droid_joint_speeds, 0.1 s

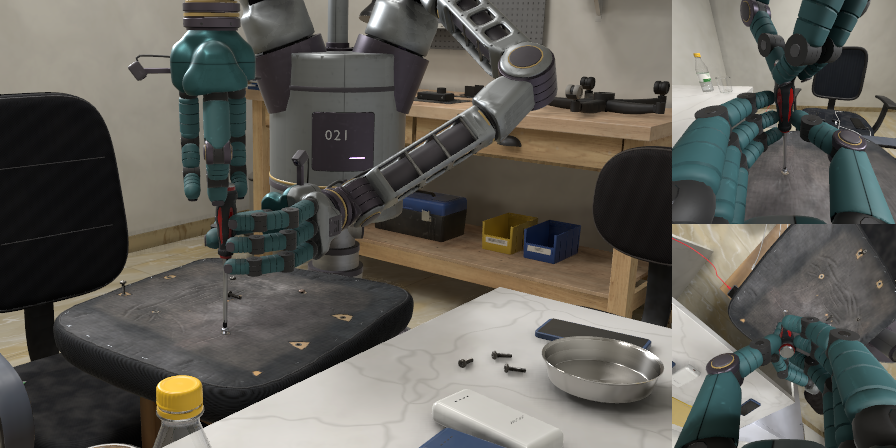R joints -12 59 -31 70 8 53 164, 838 -258 211, 1 1 -100, -99 -11 -1, 21, tips 0 -20 232, 37 9 233, 0 29 234, -37 22 235. L joints 32 103 41 88 119 43 -136, 826 -239 117, 74 -67 -1, -67 -74 0, 18, tips 0 25 231, 37 -27 234, 0 -21 235, -37 -15 235. Torso joints 175. Camera 2074 -178 461, -97 8 -25, 8 100 1

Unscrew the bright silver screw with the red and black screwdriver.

[0.13, -0.02, 0.25, -0.09, -0.25, 0.04, -1.29, 0.97, 0.000, 0.020, -0.015, 0.000, 0.000, 0.000, 0.000, 0.000, 0.000, 0.000, -0.011, -0.011, 0.00, -0.01, 0.00, 0.01, 0.01, 0.00, -0.01, 0.98, 0.000, 0.000, 0.000, 0.000, 0.000, 0.000, 0.000, 0.000, 0.000, 0.000, 0.000, 0.000, -0.006]
